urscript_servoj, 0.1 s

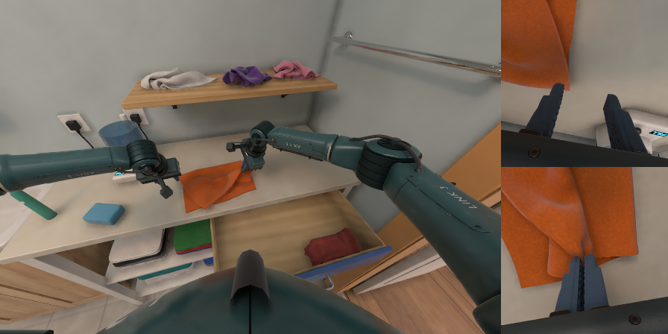R joints 79 10 -93 62 -99 58 -61, 603 23 946, 26 29 -92, 86 37 36, 3. L joints 88 56 -105 109 -126 70 -97, 515 289 971, 44 17 -88, -34 94 1, 45. Torso joints 472. Base. Head 0 43. Camera 112 0 1405, 73 0 -68, 0 -100 0
servoj([1.3831, 0.1692, -1.6247, 1.0749, -1.7318, 1.0052, -1.0724]) # right
rq_move(248) # right
servoj([1.5339, 0.9844, -1.8278, 1.9102, -2.1963, 1.2147, -1.6989]) # left
rq_move(150) # left
set_torso([0.472])
set_base([0.000, 0.000, 0.0000])
set_head([-0.0014, 0.7490])

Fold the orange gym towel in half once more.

servoj([1.3690, 0.1639, -1.6345, 1.0440, -1.6752, 1.0969, -1.1080]) # right
rq_move(247) # right
set_base([0.000, 0.000, -0.0004])
